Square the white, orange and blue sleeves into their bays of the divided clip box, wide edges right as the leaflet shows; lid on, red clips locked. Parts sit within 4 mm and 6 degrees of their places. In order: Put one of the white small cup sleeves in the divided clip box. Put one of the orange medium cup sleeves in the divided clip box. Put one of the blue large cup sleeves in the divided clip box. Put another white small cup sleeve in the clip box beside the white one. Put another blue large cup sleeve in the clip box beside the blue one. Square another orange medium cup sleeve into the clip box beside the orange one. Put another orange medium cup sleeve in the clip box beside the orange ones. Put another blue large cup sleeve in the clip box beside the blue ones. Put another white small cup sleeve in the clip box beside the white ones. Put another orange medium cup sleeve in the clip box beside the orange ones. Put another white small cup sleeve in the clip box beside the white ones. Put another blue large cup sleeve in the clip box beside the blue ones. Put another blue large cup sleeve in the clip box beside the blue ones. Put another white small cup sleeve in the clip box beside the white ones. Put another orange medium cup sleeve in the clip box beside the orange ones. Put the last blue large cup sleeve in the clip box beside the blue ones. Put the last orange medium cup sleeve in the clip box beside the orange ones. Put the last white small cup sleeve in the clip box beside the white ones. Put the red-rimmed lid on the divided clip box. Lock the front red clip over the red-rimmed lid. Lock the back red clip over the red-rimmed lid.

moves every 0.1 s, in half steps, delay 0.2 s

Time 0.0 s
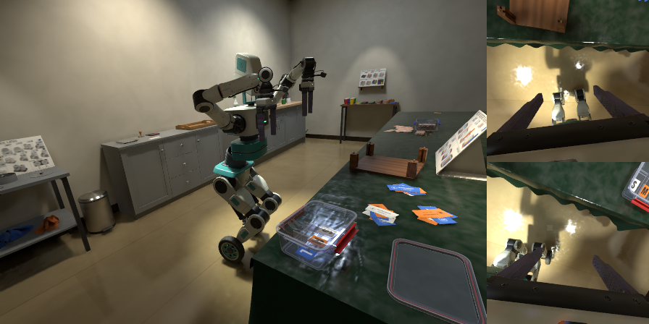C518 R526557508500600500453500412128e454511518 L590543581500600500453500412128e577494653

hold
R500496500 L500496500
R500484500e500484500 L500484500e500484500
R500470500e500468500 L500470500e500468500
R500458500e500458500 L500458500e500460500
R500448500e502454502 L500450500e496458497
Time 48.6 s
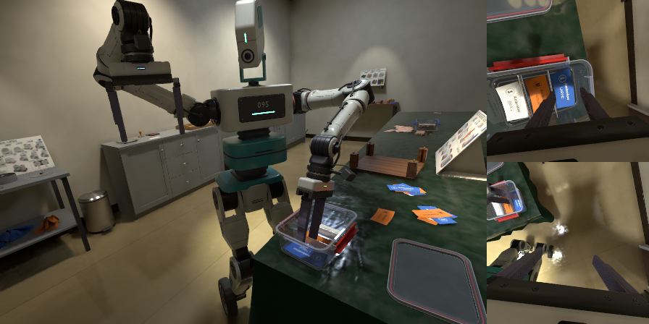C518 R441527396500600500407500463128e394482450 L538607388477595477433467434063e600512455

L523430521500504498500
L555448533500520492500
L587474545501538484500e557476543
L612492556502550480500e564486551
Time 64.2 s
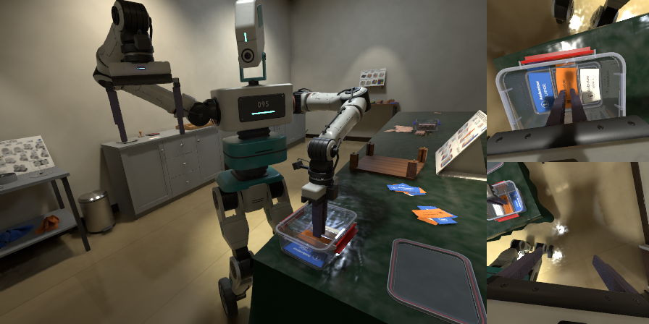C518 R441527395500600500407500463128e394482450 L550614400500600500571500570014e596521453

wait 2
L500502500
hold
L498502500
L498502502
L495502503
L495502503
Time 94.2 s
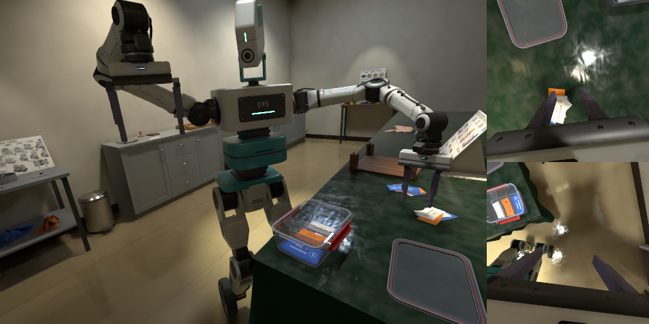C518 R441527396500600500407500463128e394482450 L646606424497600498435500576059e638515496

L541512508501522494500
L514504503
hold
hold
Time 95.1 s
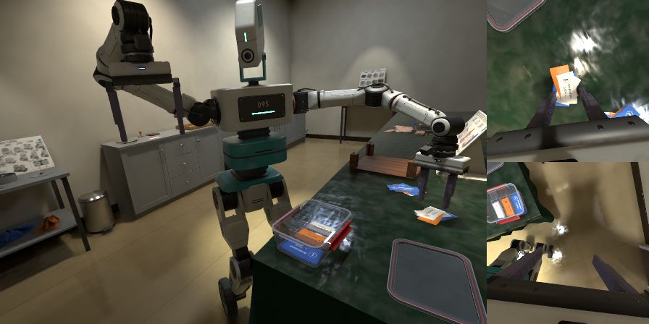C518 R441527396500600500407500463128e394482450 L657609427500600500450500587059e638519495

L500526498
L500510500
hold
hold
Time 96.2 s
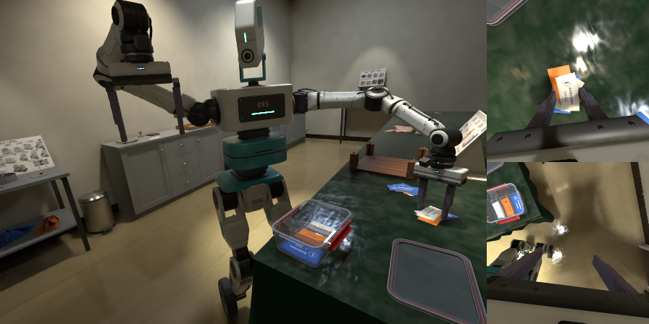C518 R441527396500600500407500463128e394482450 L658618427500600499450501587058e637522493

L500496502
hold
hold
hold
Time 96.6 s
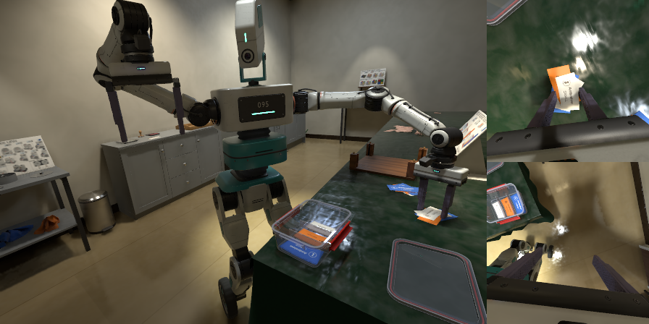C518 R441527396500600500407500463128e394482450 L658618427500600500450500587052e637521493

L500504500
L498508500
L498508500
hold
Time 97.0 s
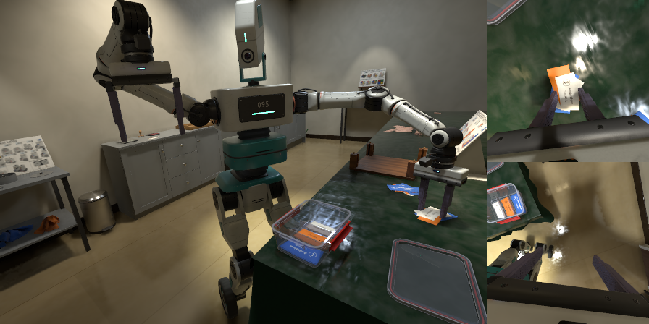C518 R441527396500600500407500463128e394482450 L658618427500600500450500587052e637522493

hold
L498506500500500502494
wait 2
L498506500500500500500
hold
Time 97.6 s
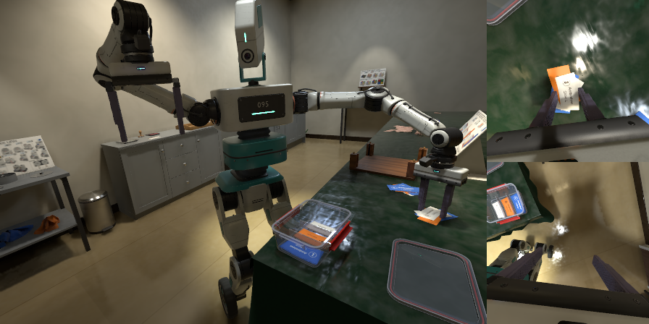C518 R441527396500600500407500463128e394482450 L658618427500600500450500587052e637522493

hold
hold
L500506500500500500496
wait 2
L500494502500500500490
L494478501500496500500
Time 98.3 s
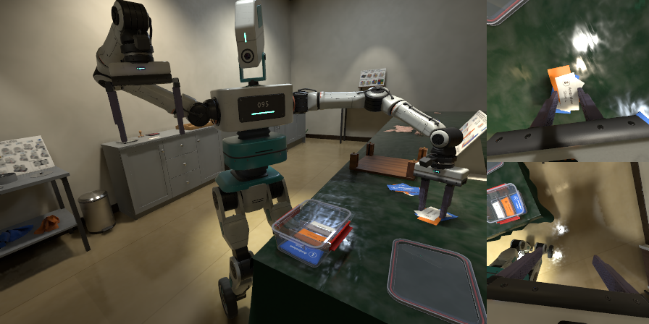C518 R441527396500600500407500463128e394482450 L657618427500600500450500586050e637522493

L463456491503478496500
L426442482507458493500e490454486
L397442474508444489500e480450464
L384450468509436487500e468458445
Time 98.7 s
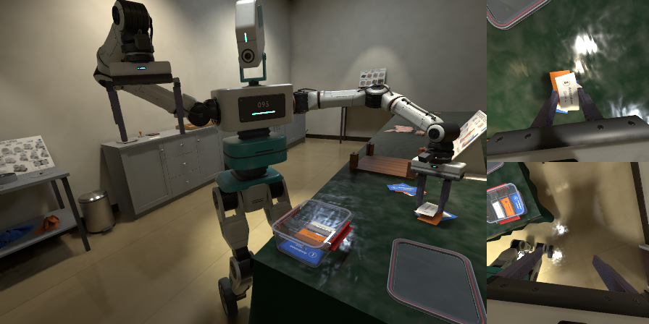C518 R442527396500600500407500463128e394482450 L649610425503600502436500577049e637516493

L378458467509434485500e455462435
L374464466507434485500e446468429
L370468467503434484500e437470425
L369474469501434482500e425476423
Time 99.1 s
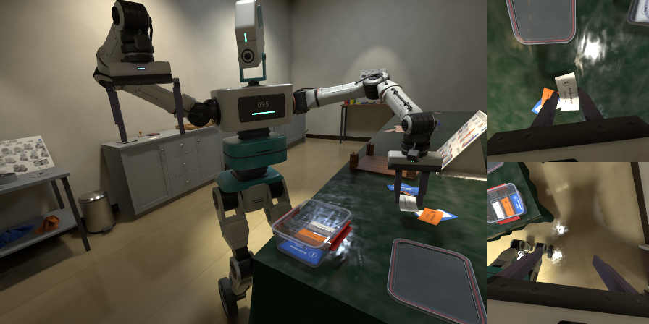C518 R441527396500600500407500463128e394482450 L623600418511599511408506538049e628507480

L369478471501436482500e415484423
L369482471500436480500e404490427
L368486475498436477500e395498431
L365490482496436477500e389502440
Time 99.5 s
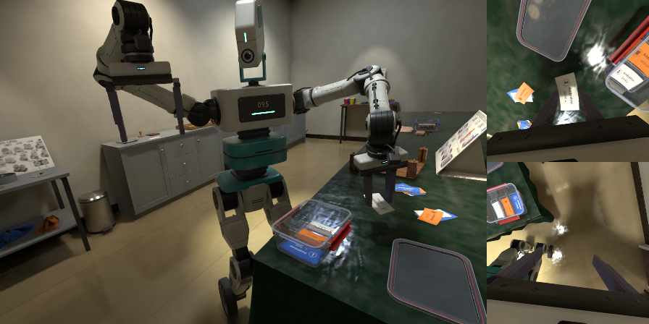C518 R441527396500600500407500463128e394482450 L594595411519596519403521490049e609503463

L363494490494438477500e383506449
L368500497494440477500e385518460
L393506504494452478500e415532474
L425508508495466485500e444530483
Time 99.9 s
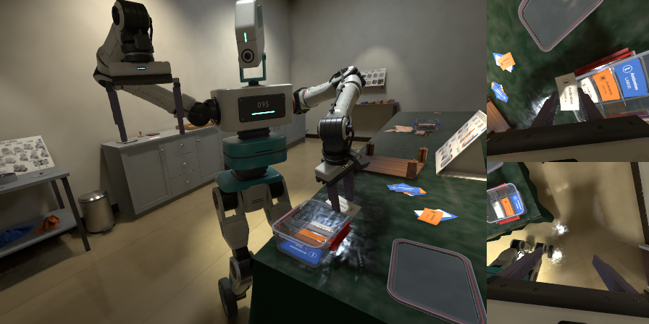C518 R441527396500600500407500463128e394482450 L568593408525593526420535452049e589503453

L462504507497482493500
L487502504498494498500
hold
hold
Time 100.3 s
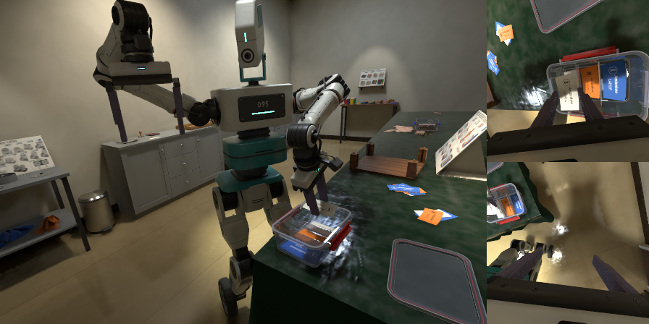C518 R441527396500600500407500463128e394482450 L554594410529591529436541435049e575509449

hold
hold
L512536510500500500506
L522570523
L520566522
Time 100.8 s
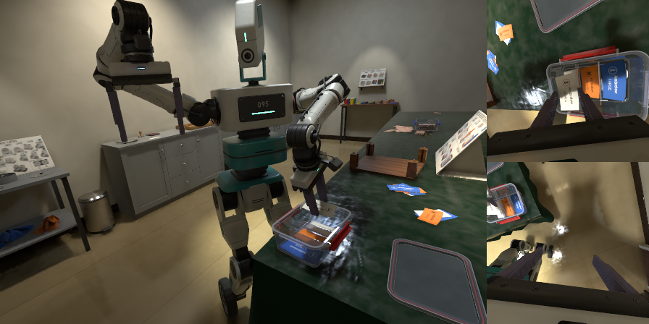C518 R441527396500600500407500463128e394482450 L555597411529591529436541435049e576510449

L514540513e520528500
L505518507e516522501
L502506502e508510501
hold
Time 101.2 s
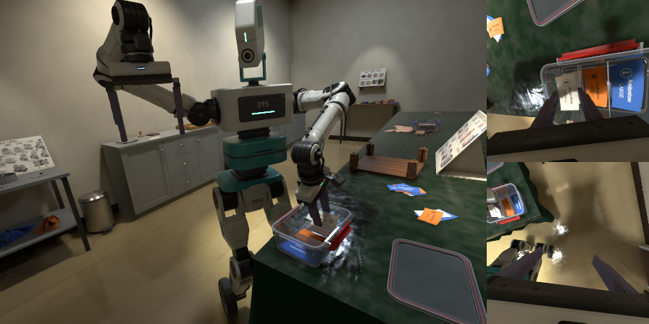C518 R441527396500600500407500463128e394482450 L558607414529591529436541435050e581516449

hold
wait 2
L500500500500500500510
L500500500500500500503
hold
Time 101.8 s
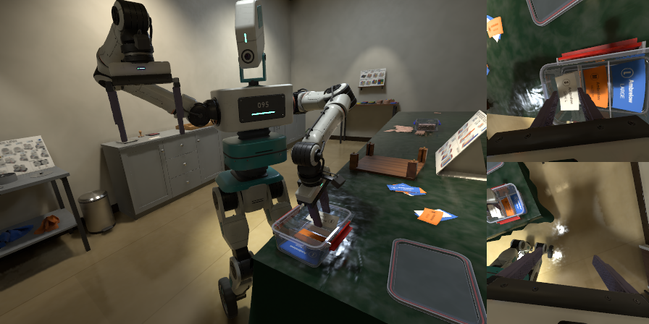C518 R441527396500600500407500463128e394482450 L558607414529591529436541435050e581516449

hold
hold
hold
hold
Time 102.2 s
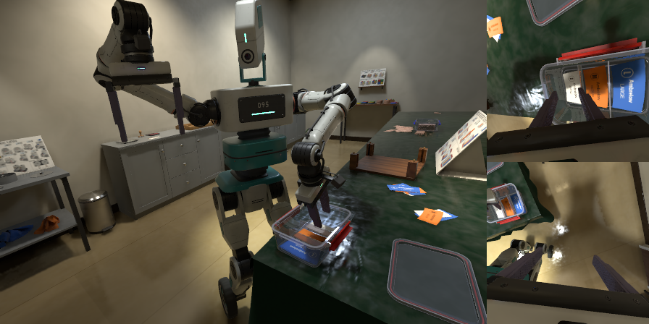C518 R441527396500600500407500463128e394482450 L558607414529591529436541435053e581516449

hold
L495482495
L488462488
L481442480
L479428480
L486418487e483458503
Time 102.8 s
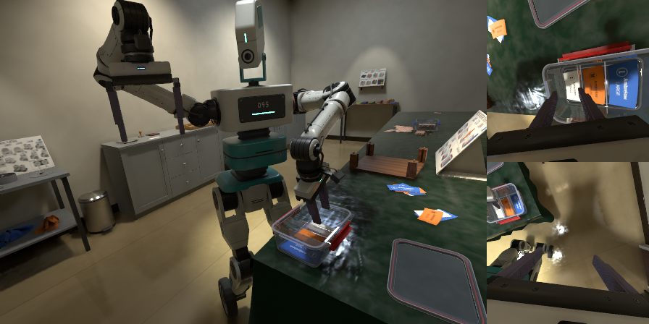C518 R441527396500600500407500463128e394482450 L556602412529591529436541435053e580515449

L503418496502502502510e502450509
L544448506502518509500
L585484512503536517500
L613508513504548523500
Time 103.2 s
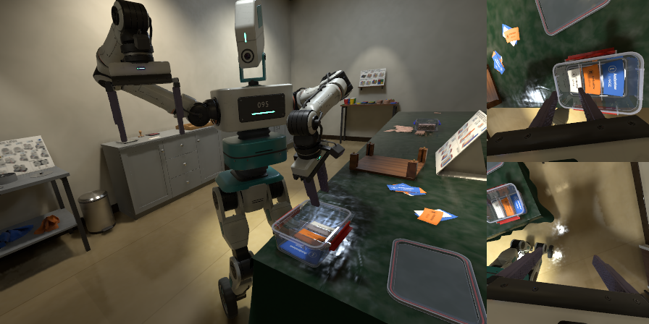C518 R441527396500600500407500463128e394482450 L557584410528592528431539439053e582504451

L625518516506552523500e617496551
L627524518504554523500e609500559
L625528518502556523500
L625532518500558520500
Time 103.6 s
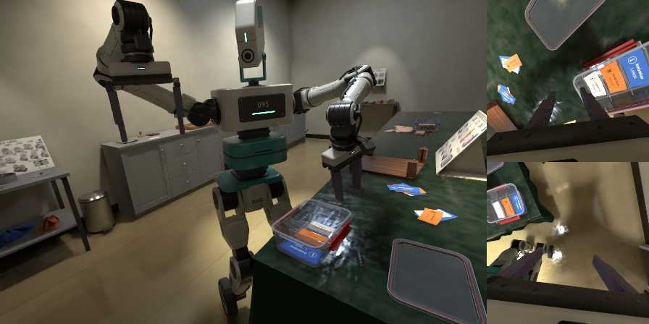C518 R441527396500600500407500463128e394482450 L584587414520596521408526472063e608503462

L623534517501558518500
L623536517499558518500e569526568
L623536515497558518500e558524568
L623538515495558515500e549528564
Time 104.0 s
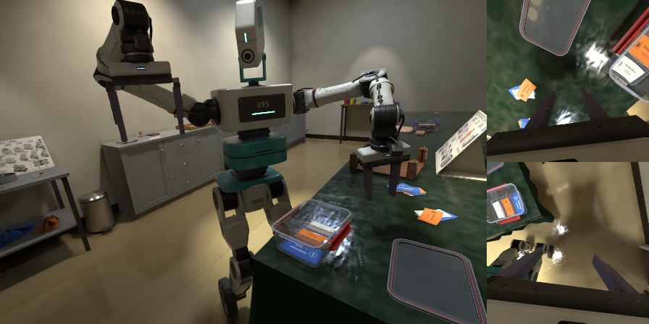C518 R441527396500600500407500463128e394482450 L608594417513598514401512509063e623507474

L623540515493560513500e539530554
L623540517493560513500
L617538516492558511500
L595534512492546509500
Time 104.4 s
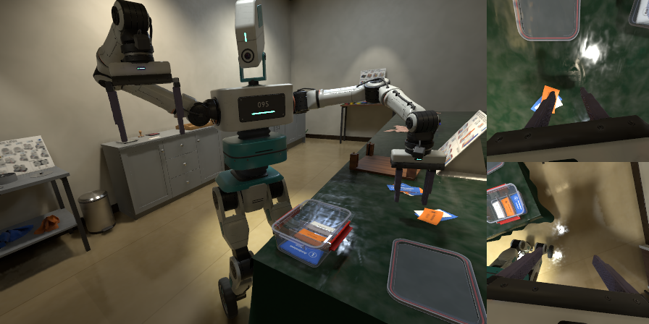C518 R441527396500600500407500463128e394482450 L639604421504600505417500556063e635515490

L568524507493534505500
L534512502496520501500
L512504500
hold
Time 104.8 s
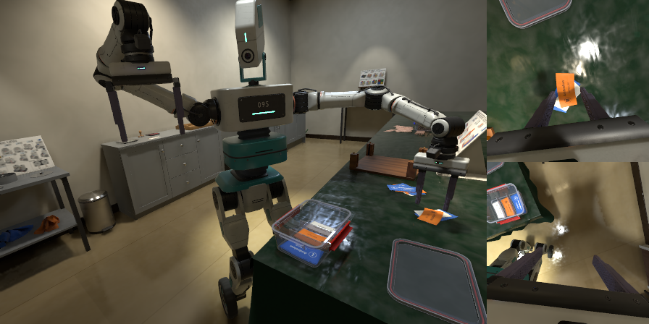C518 R442527396500600500407500463128e394482450 L654609423499600500434499575063e637521493

hold
hold
L500532500
L502560500e493520484
L502552498e492518486
